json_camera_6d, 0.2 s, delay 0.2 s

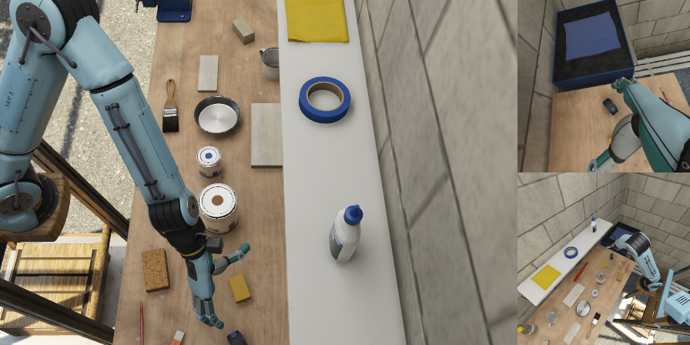R -46 240 986, 68 29 67, -35 94 -6, 96, tips 15 -37 106, 21 130 107, 4 131 108, -13 130 104, -30 123 86. Camera 1263, 1 -49 -87
{"arm": {"position": [-0.046, 0.240, 0.986], "rotation": [0.645, 0.193, -0.740, -0.347, 0.936, -0.058], "gripper": 0.096, "thumb": [0.015, -0.037, 0.106], "index": [0.021, 0.130, 0.107], "middle": [0.004, 0.131, 0.108], "ring": [-0.013, 0.130, 0.104], "little": [-0.030, 0.123, 0.086]}}

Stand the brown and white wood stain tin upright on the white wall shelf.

{"arm": {"position": [-0.034, 0.207, 1.018], "rotation": [0.671, 0.078, -0.738, -0.287, 0.944, -0.161], "gripper": 0.096, "thumb": [0.015, -0.037, 0.107], "index": [0.021, 0.129, 0.107], "middle": [0.004, 0.131, 0.108], "ring": [-0.013, 0.130, 0.104], "little": [-0.031, 0.124, 0.084]}}
